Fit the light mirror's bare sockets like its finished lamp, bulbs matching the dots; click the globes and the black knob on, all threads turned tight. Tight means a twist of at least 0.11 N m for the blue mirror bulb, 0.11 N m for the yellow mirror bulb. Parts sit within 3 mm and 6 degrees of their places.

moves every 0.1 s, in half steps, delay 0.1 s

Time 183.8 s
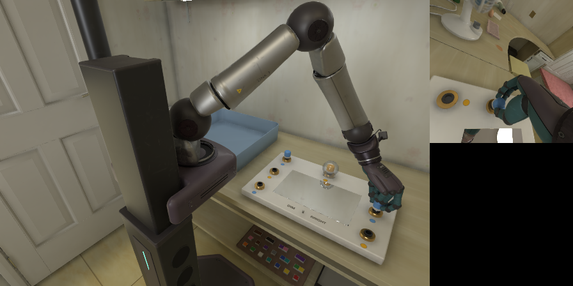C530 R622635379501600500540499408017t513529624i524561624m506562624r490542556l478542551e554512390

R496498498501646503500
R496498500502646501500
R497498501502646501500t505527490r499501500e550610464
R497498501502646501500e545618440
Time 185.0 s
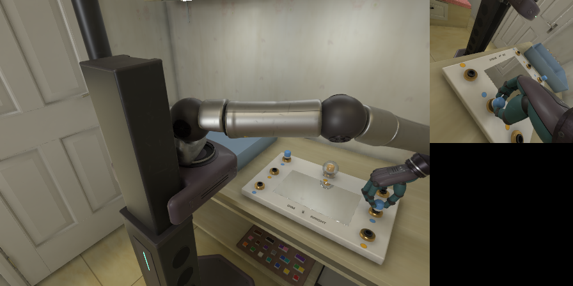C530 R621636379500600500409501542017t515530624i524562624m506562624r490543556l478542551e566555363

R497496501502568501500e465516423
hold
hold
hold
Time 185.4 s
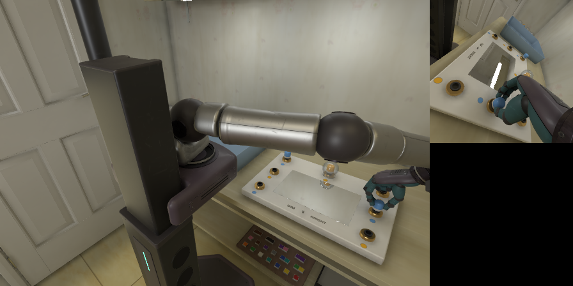C530 R621635379499600500432499574017t514530624i524562624m506562624r490543556l478542551e560559347

hold
Rt503522492i498492497m500490496
R499496502499494497500t501510498i499497499m500496499
R499496502499486497500t500499500i500501500m500501500
R499498502499470497500t500497500i500503500m500503500
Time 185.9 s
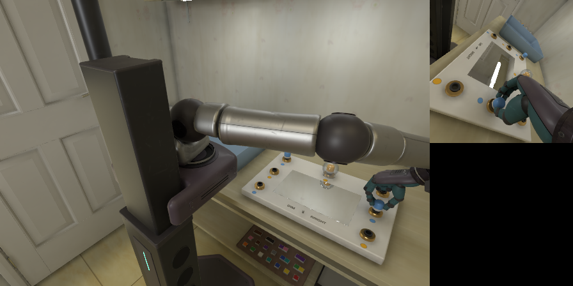C530 R621635379499600500433499574018t514529624i523562624m506563625r490543556l478542551e560559347

R500498500498436499500t500496500i500504500m500505500
R500500500498402499500t500495500i500506500m500506500r500499504l500499503
R499500502500376500500t501497500
R497498501500364500500i500503501m501502500r500498506l501498506
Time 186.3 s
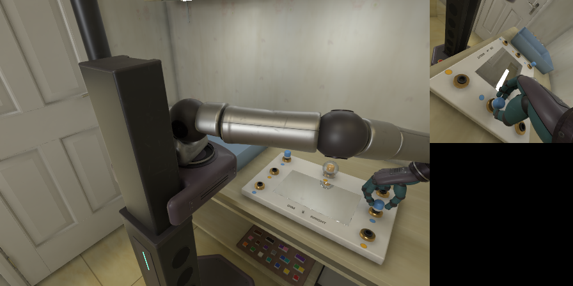C530 R621635379501600500414500552028t514525624i524567625m506568625r490543557l478542551e563560355

R497496501499360502500r500500504l501499503
R498496499497358501500r500501503l500500503
R498498499497358501500r500500502l500500502
R500496500497358501500
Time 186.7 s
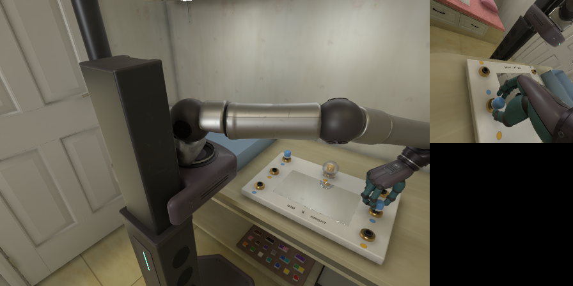C530 R621636379501600501402501480032t515523624i524570625m506570625r490542563l478540557e567557365

R498496499497358501500r500499501
R497496501497360501500r500499501l501500501
R497498501500360500500r500500501
R497498501500360500500r500500501
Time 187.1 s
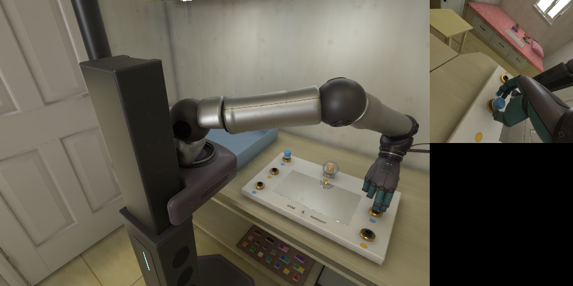C530 R622635379501600500453500412032t515523624i524570626m507570625r490541565l479540559e564542363

R496498500500358500500l500499501
R495498502499358502500r500499501e452432442
R494498503497360501500
R494498503498360499500
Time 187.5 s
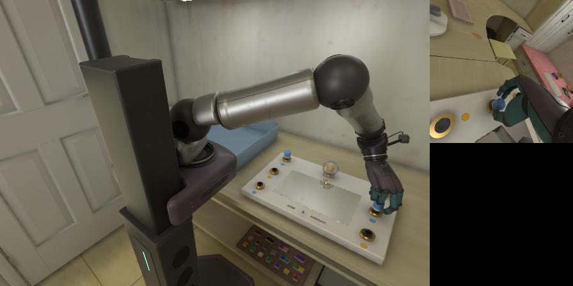C530 R622635378500600500529500404032t515523624i524570626m507570625r490540566l478539560e557531355

R494498503500360500500e436454421
R494498503500360500500
R495498502500360500500e432474421
R495498502501364498500
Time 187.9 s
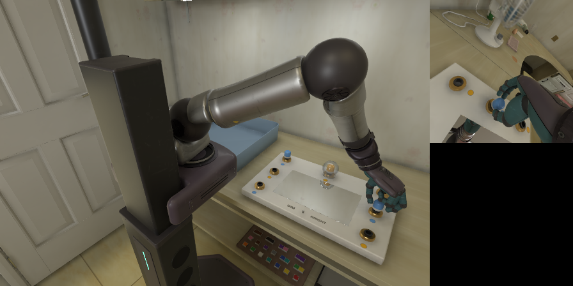C530 R622636379499600500583500443032t515523624i524570626m507570625r490540566l478539560e549525346

R494496499501392498500
R496496498501422498500
R498496499501448498500e491480504
R500498500503458499500
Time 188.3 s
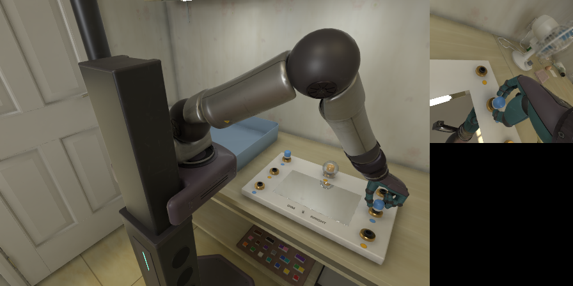C530 R621636379499600499600501504032t515523624i524570626m507570625r490540566l478539560e542521340

R500498500503464499500
R500502500501464498500
R503496499499466497500e534446629
R504492500499458497500
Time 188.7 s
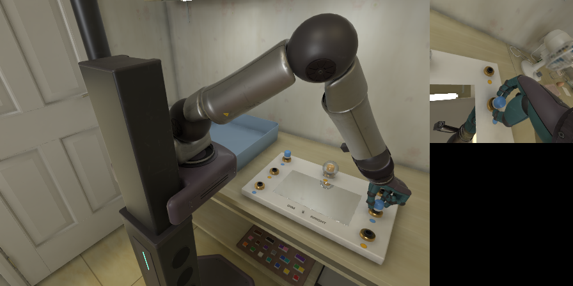C530 R621636379499600500596501526032t515523624i524570626m507570625r490540566l478539560e543516346

R504488500501430498500
R500492500500398500500
R494498499499376502500
R490500497498366504500
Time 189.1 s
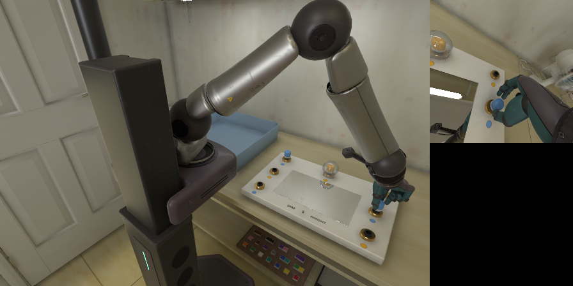C530 R622635379502600500582499557032t515523624i524570626m507570625r490540566l478539560e549512363

R490502497498362504500e551578507
R490500497498360504500e553588511
R492500498499358502500e555598517
R493500496501358503500e552604526
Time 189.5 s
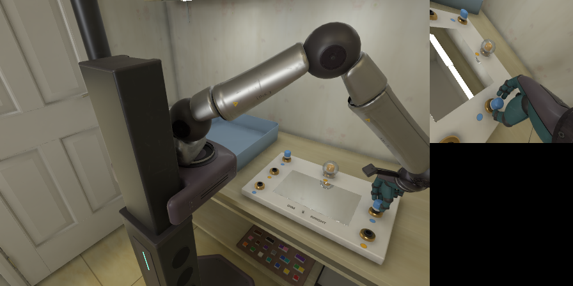C530 R622635379501600499521500598032t515523624i524570626m507570625r490540566l478539560e557523365

R495500497501360503500
R496500498501360503500
R496498500499360502500
R497498501499366502500
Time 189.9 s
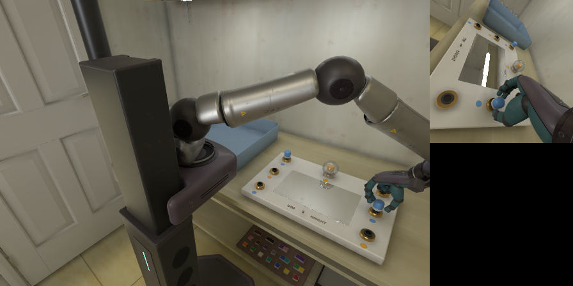C530 R621635379501600500446501584032t515523624i524570626m507570625r490540566l478539560e565539370

R497498501499392502500
R499498502501422503500
R497498501502442501500
R496500503502452501500e503514499
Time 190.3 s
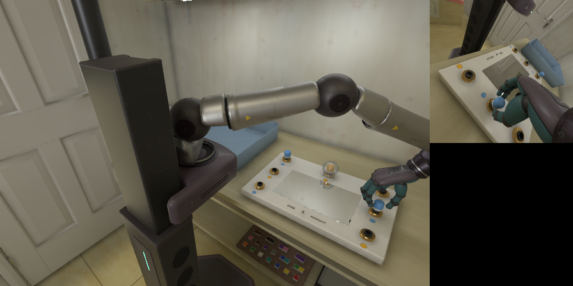C530 R621635379500600500406500535032t515523624i524570626m507570625r490540566l478539560e568548379

R495500502500454500500e499512465
R497500501500456500500e493522442
R500496500498466499500e493524446
hold
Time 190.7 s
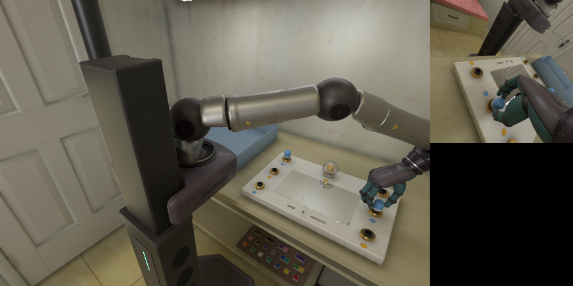C530 R621636379499600501400499509032t515523624i524570626m507570625r490540566l478539560e568550376

hold
hold
hold
hold
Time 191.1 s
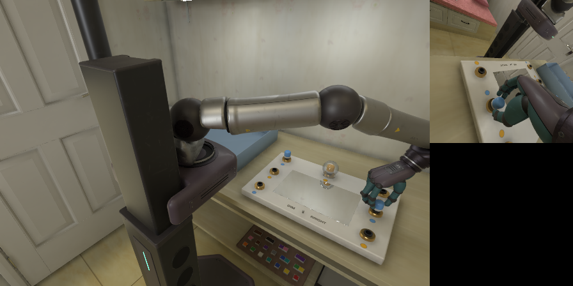C530 R621635379500600500400500501032t515523624i524570626m507570625r490540566l478539560e568553372

R496498498t500502500i500497500m500498500
Rt500510500i500495500m500496500
R496498498501502498500t500504500i500495500m500496500
Rt500504500i500494500m500496500
R496498500500504500500t500499500m500496500
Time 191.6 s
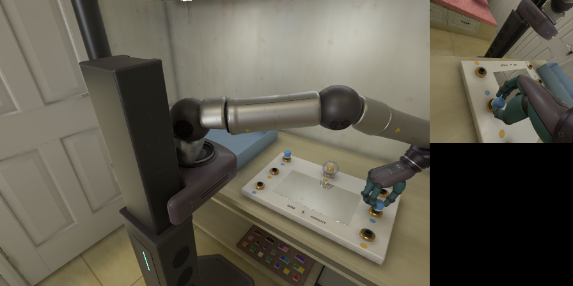C530 R621635379500600500400500501023t515528625i524565626m506566625r490540566l478539560e568552372

R496498500500510500500t500501500i500499500m500498501
R497500501500528500500t501511497i499496498m500497498r500500499l501500499
R498500499500550500500t502522493i499491496m499493496r500500497l501500497
R497500501500584500500t503528490i498488496m499490495
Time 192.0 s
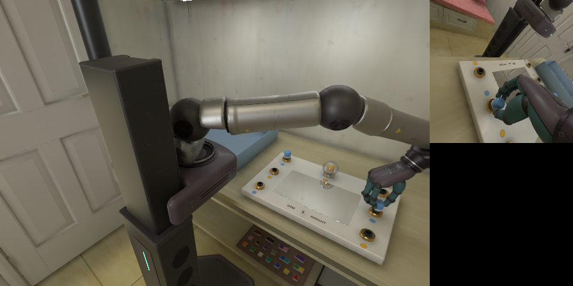C530 R621635379500600500400500507021t515527624i524563625m507563625r490540566l479539560e568552371

R496498500500612500500t504526491i498488496r500500497l501500497
R495498502503632499500i498488496m500489496r500500497l501501497
R496498503503642499500
R496498503503646499500r500500497l500500498
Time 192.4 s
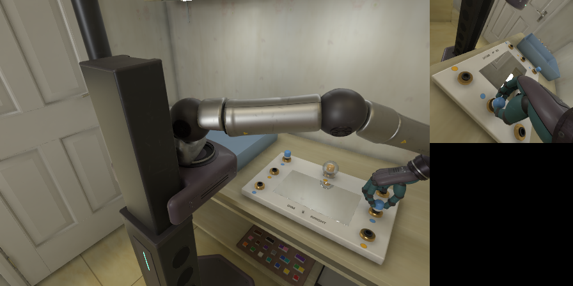C530 R621636379501600499417501556018t514530624i524562625m506563624r490540562l479539556e565551361

R498498504502648501500l500500498
R498498504502648501500r500501497l500500498
R499498502503648499500
R499498502503648499500t503526490m499490496r500501498l500501499
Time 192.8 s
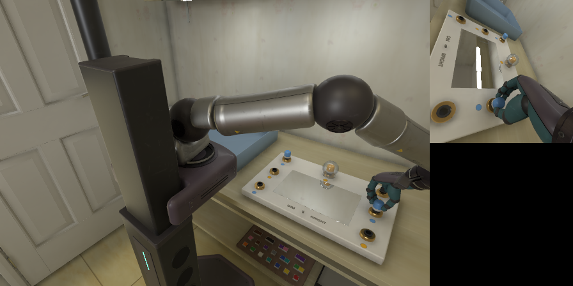C530 R621636379500600499483501598018t515529624i524562625m507563624r490540559l479540553e555539345

R499498502503648499500
R499498502501646498500
R499498502501646498500r500501499l500501499
R499498502501646498500
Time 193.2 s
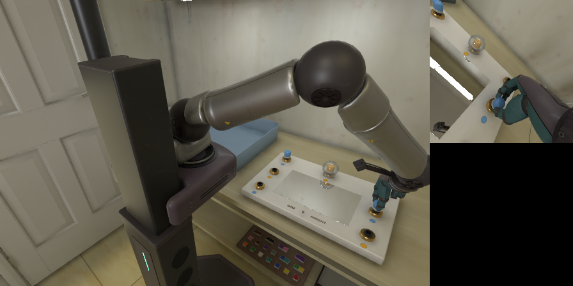C530 R621636379499600500560500580017t515529624i524561625m506562624r490541557l478540552e545524341

R499500502500644500500
R500500500498634499500t505527490m500491496r499502499
R500498500496624498500e535450689
R499498497496614498500
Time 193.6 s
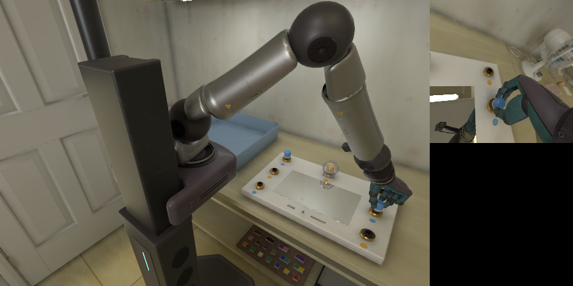C530 R621636379499600501600501506017t513530624i524561625m506563624r490543556l478541551e548510365

R501496498496604498500e522486675
R503496499496596498500e517502619
R503496499498594499500
R501498498500606500500
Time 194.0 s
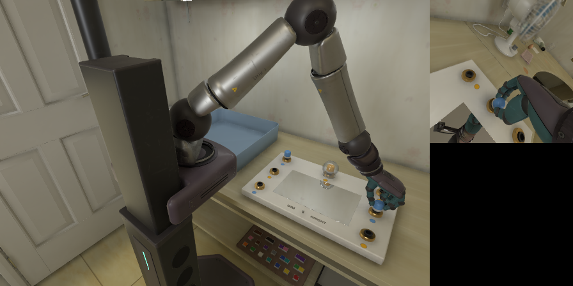C530 R621636379500600501590500456017t514529624i524561625m506563624r490543556l478541551e551508383

R501498498499622502500
R499498497499636502500
R498498499501642503500
R498498499501644503500
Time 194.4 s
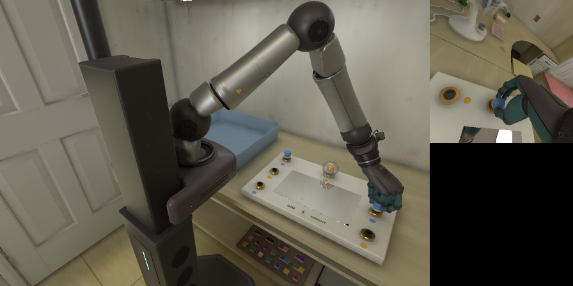C530 R621636379501600500546500411017t514529624i524561625m506562624r490543556l478541551e555513389

R498498499501646503500t506527490
R497498501502646501500
R497498501502646501500e546608466
R497498501502644501500e541614443
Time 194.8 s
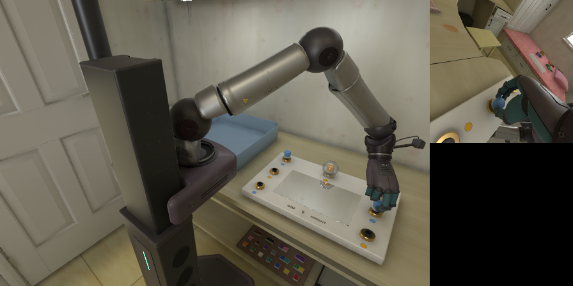C530 R621636379501600500468500405017t515529624i524561625m506562624r490543556l478541551e562526390

R497498501502644501500e535620421
R498498499502646501500e523618412
R498498499502646501500e510610403
R496498498502640501500e498588401
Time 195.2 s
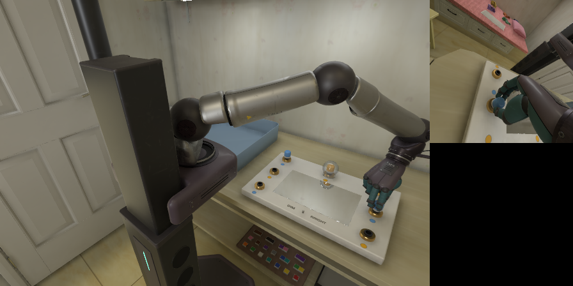C530 R621636379501600500410501457017t515530624i524562625m506563624r490543556l478541551e568544380

R496498500501630503500e486568401
R496498500501618503500e476544402
R495498502502608501500t511526490i497489496e470528397
R495498502500596500500e465520398
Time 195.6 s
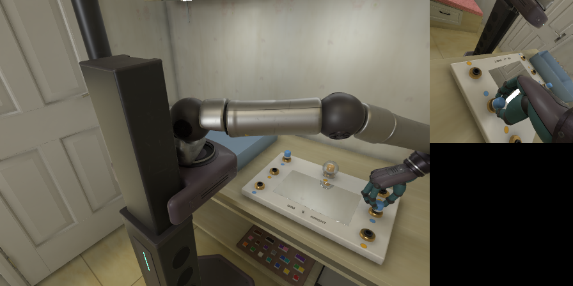C530 R621636379500600500404500528016t509530623i525560625m507563625r490543556l478541551e567556364

R496498503501582498500t517525491e464514407
R497496501501558498500
Rt520524492i497491497m499492497
R496498498t520523492m499494498
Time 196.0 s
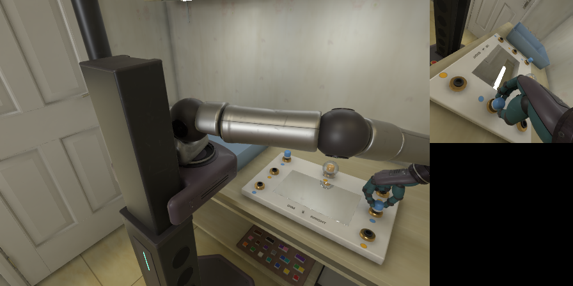C530 R621636379500600500426500568014t506531623i524560624m506561624r490543556l478541551e561558350

R496498498t520521493m499495498
Rt519520494m500497499
Rt518518495i498491497m500498500
R496498498498506499500t517517495m500499500
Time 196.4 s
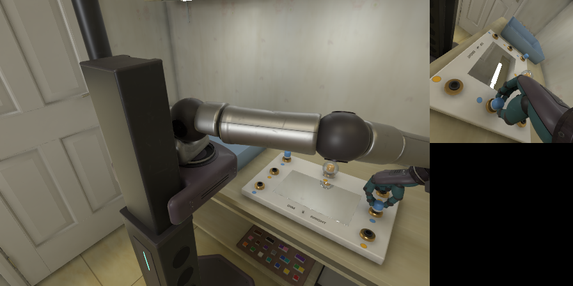C530 R621636380500600501431499572014t506531623i524561625m506560624r490543556l478541551e560558348

R495500497498532499500t517516495i498492497e480506462
R495500497498556499500t516515496m500499499e462510433
R496498495498554499500t516514496
Rt517516495i498491497
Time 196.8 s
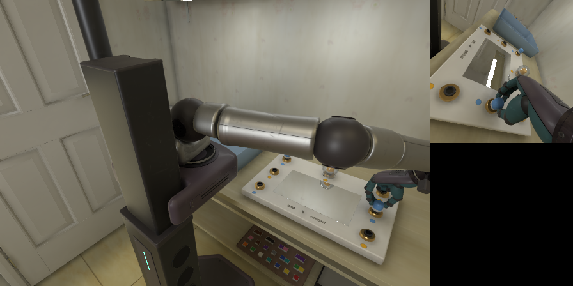C530 R621636380500600501447499585014t506532623i524561625m506560624r490543556l478541551e556560341

Rt519518495i498490497m500497499
Rt520521493i497488496m500496498
Rt521521492i497487495m500495498
Rt520520493m500496498
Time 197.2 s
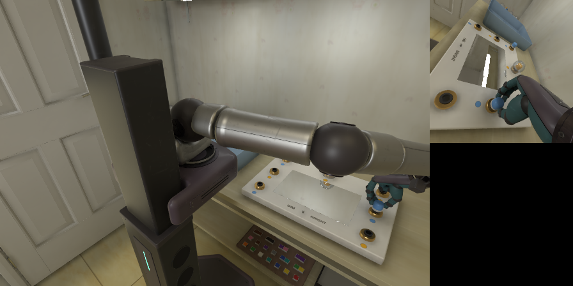C530 R621636380499600501453499588013t505533622i524561625m506560623r490543556l478541551e555560340

Rt514515496i498490497m500498499
Rt505505499i499497499m500499500
Rt500499500i500501500m500501500
Rt501497500i500503500m500503500
R495498497498494499500t502495500i500505500m500505500
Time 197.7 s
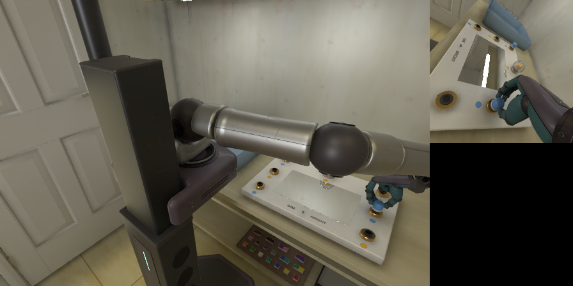C530 R621636379499600501453499589016t503531622i524563625m506561624r490543556l478541551e555560339

R496500498499460497500t507491501i500509500m500510500r500498504l500500503
R500500500499422497500t510491502m501511501r500499503l500499503
R501500503498392499500t508495501m501507501r500498506l501498506
R499498502498378499500t504499501m500501501r500499504
